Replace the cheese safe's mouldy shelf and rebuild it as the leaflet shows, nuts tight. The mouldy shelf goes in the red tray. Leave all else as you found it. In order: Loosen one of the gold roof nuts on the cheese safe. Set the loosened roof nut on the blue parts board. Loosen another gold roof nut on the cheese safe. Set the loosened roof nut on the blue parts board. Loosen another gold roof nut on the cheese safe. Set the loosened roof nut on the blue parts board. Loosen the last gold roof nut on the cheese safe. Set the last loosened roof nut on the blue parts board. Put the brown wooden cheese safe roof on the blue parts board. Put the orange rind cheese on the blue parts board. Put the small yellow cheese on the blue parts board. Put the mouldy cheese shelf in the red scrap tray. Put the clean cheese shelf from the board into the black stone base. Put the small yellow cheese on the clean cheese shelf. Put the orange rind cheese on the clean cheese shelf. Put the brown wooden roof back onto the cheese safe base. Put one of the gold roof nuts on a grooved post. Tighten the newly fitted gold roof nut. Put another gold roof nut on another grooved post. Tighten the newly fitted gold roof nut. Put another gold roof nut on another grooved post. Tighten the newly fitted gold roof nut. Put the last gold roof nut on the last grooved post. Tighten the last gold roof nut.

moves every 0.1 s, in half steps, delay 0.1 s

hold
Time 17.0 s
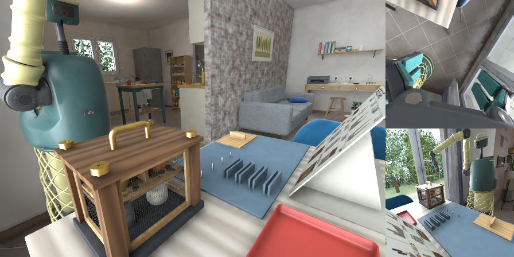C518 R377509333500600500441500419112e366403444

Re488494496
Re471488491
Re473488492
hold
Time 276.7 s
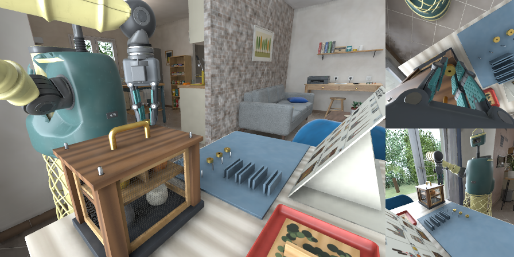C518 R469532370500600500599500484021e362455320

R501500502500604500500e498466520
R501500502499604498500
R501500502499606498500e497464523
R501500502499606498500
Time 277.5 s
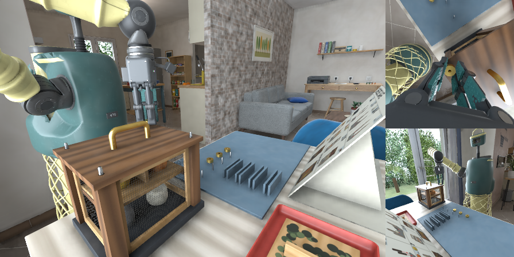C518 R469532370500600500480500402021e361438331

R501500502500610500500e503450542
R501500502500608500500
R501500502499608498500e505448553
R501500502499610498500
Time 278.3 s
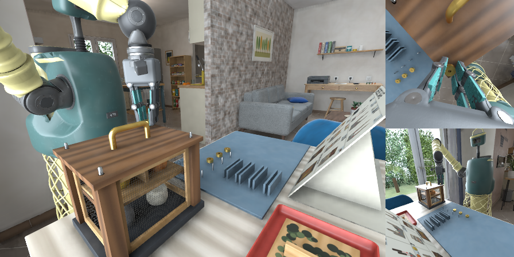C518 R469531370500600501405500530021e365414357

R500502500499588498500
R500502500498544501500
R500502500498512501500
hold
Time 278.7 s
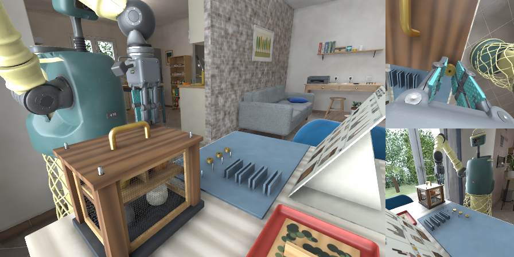C518 R469531370500600500431500573021e367408367

hold
R500502500500496500512
R500502500500490500500
R500502500500474500500e493514476
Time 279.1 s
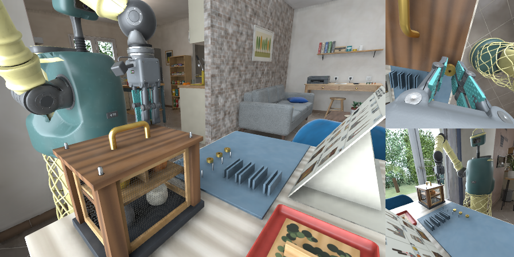C518 R469531370500600500431499573021e367408367

R501500502500452500500e488524459
R501498502498424501500e483538438
R500498500498402501500
R500500500500392500500e481556423
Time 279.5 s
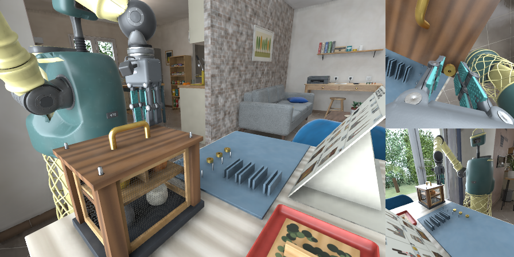C518 R469531370500600500406500535033e364416354

R500500500500390500500e486560423
R500500500501390502500
R501500502499392503500e493558439
R501500502498390501500
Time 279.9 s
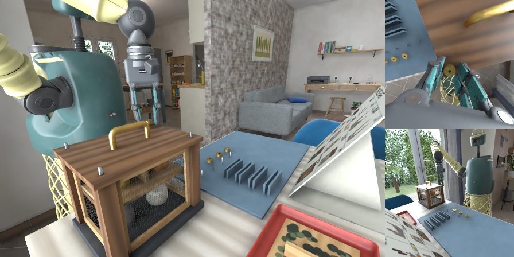C518 R469532370500600500407500463033e362426342

R500500500500392500500e495554452
R501500502501392502500
R501500502499390503500e499552459
R501500502498390501500
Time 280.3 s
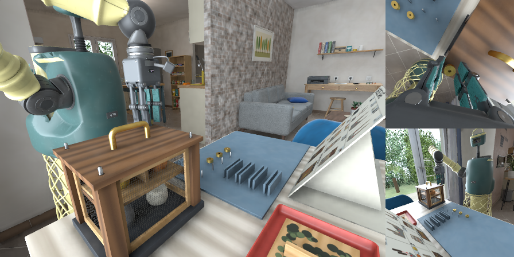C518 R469532370500600500475500403033e361440329

R500500500500390500500e500546468
R500500500501392502500
R501500502499396503500e503540473
R501500502498396501500
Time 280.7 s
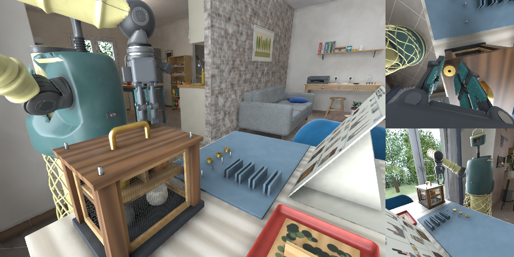C518 R469532370500600500546500411033e361447324

R498500501500396500500e501536478
R500500500500396500500
R500500500499396503500e505534481
R501500502499396503500
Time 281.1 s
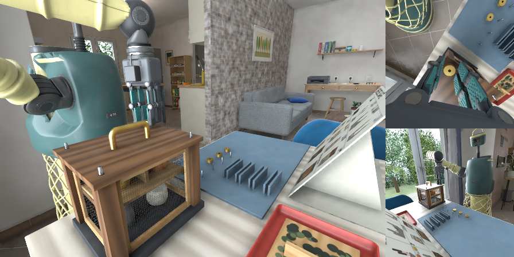C518 R469531370500600500598500480033e362457319

R501500502498396501500e504532484
R501500502500396500500
R500500500501396502500
R500500500498396501500e505528488
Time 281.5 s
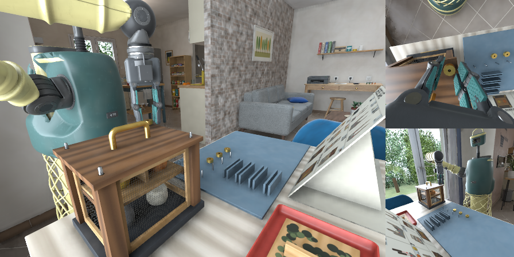C518 R469532370500600500583500556033e363463316

R501500502498396501500
R500500500500416500500
R500500500500456500500
hold
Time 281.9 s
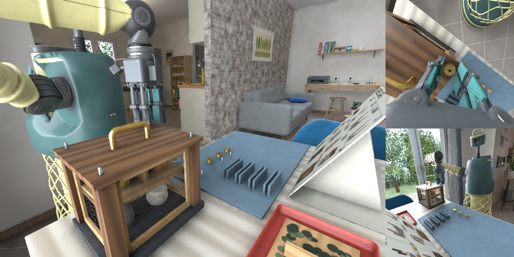C518 R469532370500600500534500594033e363467314

hold
hold
R501500502500502500479
R501498502500508500500
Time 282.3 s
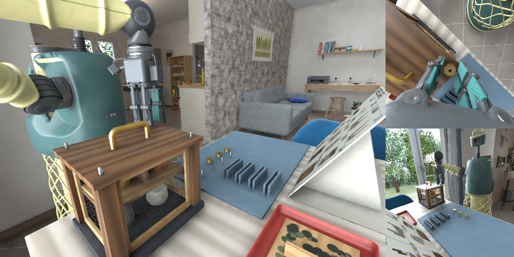C518 R469532370500600500529500596033e363467314

R499498503500526500500e500500500
R499498503500546500500
R499500503500572500500
R499500503502596499500e496478509
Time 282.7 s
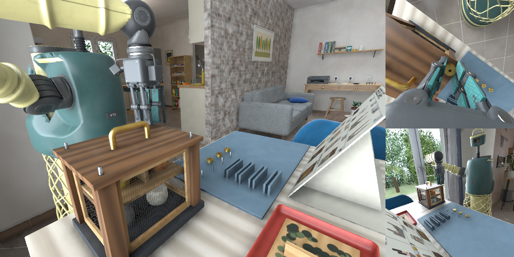C518 R469532370500600500553500585023e363465315

R499500503502604499500
R499500503502604499500e495474512
R499500503501604497500
R502500503501606497500e496474514
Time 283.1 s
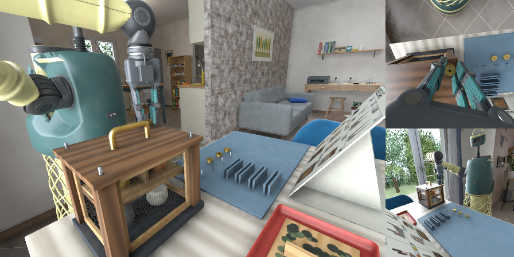C518 R469532370499600500597501524023e362459318

R502500503501606497500
R502500503501606497500e496470516
R502500503501604497500
R502500503501604497500e495466519
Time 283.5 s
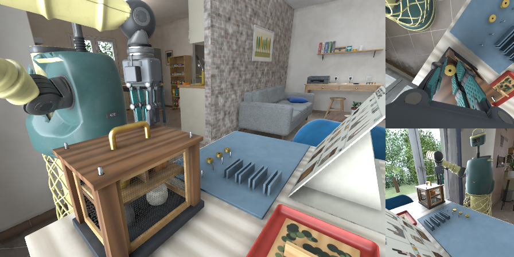C518 R469532370499600500590501456023e362454320

R504500502501606497500
R504500502499606498500e496462525
R504500502499606498500
R503500501499608498500e498458529
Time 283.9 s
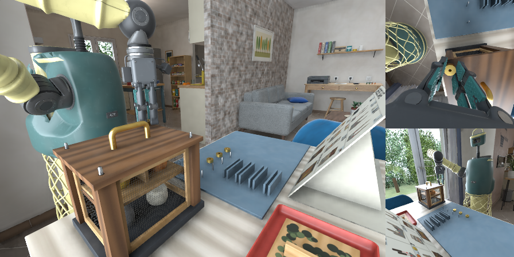C518 R469532370499600501522501402023e361444327

R503500501498610497500
R503500501499610498500e501452538
R503500501499610498500
R503500501499610498500e504448548
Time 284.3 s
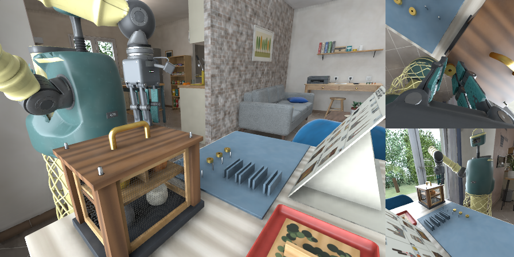C518 R469532371500600501442500418023e361433335

R502500499499612498500
R502500499499610498500e509444557
R502502499499610498500
R502502499499610498500e514442568
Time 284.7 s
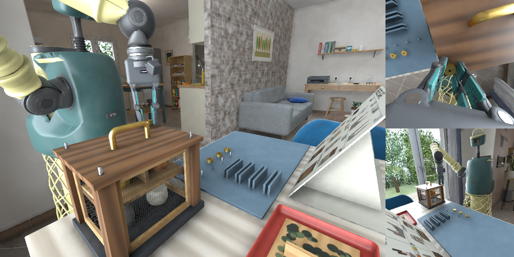C518 R469532371500600500401500488023e363421347

R499502498500610500500
R499502498500608500500e519444581
R499502498498588501500e517456571
R497502499498546501500
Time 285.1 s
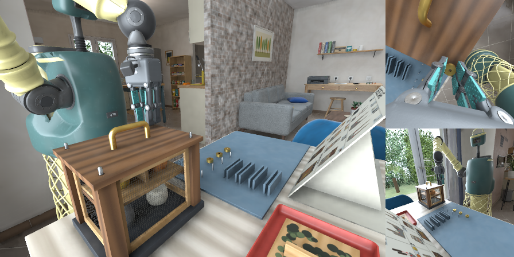C518 R469532371500600501423500564023e366411362

R497502499498512501500
hold
hold
R497502499498496501510
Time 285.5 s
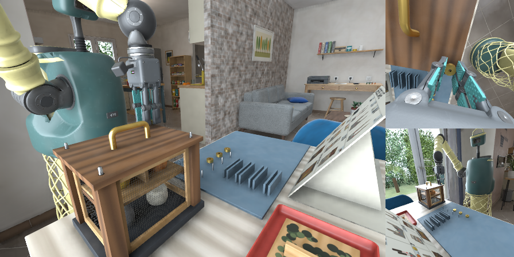C518 R469532370500600501432500573023e367410364

R497502499498492501500
R498502501498474501500
R501498502500452500500e489524460
R501498502500424500500e484542436
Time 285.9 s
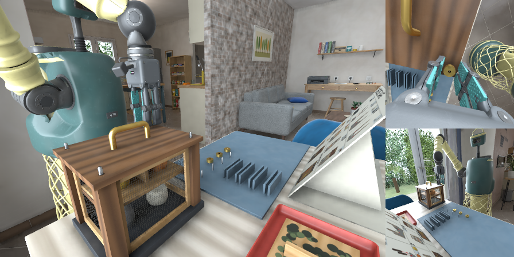C518 R469532371500600500422500563033e366412360

R501500497500402500500
R500500500498392501500e485558426
R501500502498390501500
R500500500501390502500e491558436
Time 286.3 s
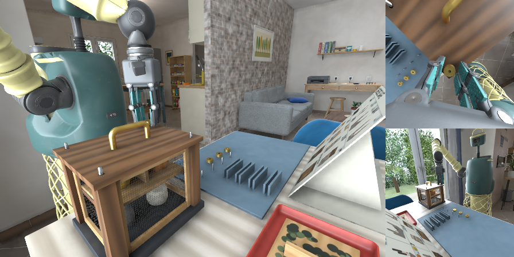C518 R469532370500600500400500493033e362424345

R500500500501392502500e493558439
R501500502500392500500e495556447
R501500502498392501500e498554453
R501500502499390503500
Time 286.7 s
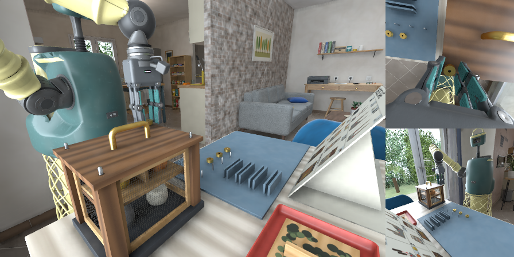C518 R469532370500600500438500422033e361436333

R500500500499390503500e500548463
R500500500500394500500
R501500502500396500500e501542469
R501500502498396501500
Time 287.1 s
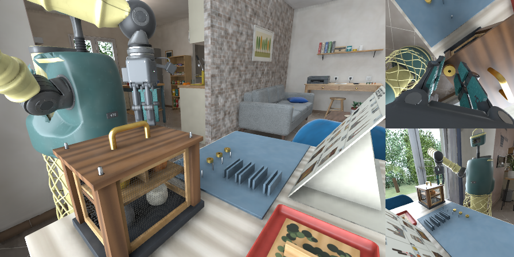C518 R469532370500600500515500401033e361446325

R501502502499396503500e504540475
R499500503501396502500
R500500500501398502500e501536478
R500498500498396501500
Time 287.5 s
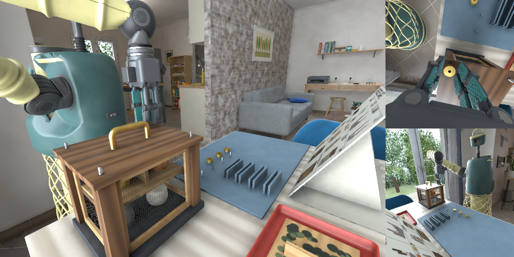C518 R469532370500600501581500442033e362454320

R501500502498396501500e503532482
R501500502500396500500
R500502500500396500500e504532484
R500500500498396501500
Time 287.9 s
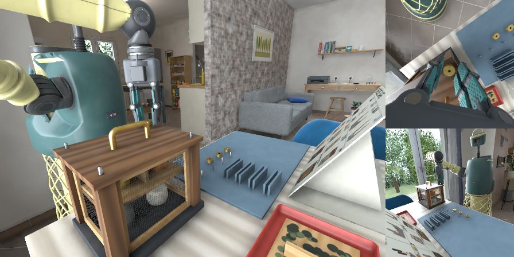C518 R469532370500600500598500517033e362461317

R501500502498396501500e507528489
R501500502499396503500
R500500500499396503500e505528488
R500498500500412500500
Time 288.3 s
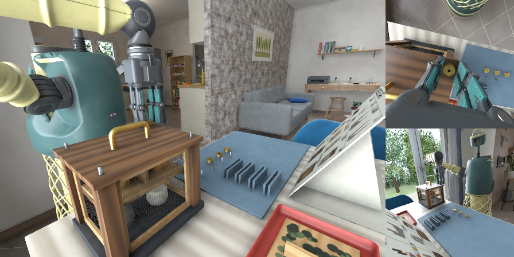C518 R469532370500600500556500583033e364467314

R498500501500454500500
R499500503500486500500
R501500502
hold
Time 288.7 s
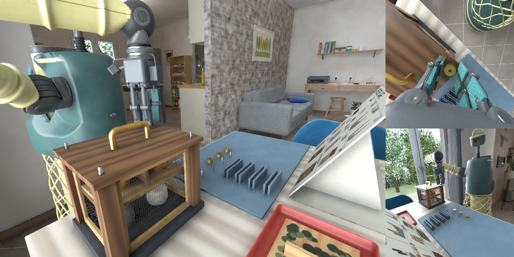C518 R469532370500600500528500596033e363468314

R500500500500502500479
R501500502500504500500
R501498502500512500500
R501498502500530500500
